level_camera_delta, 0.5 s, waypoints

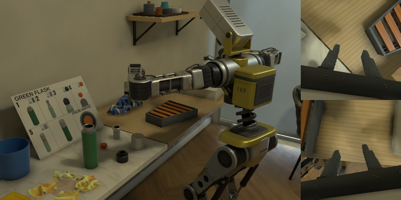R 352 557 1871, -40 91 12, 29 0 96, 50. L -74 556 1538, -2 90 43, 100 0 5, 50. Base. Camera 1491, 0 34 94, 100 0 0

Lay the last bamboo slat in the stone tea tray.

done
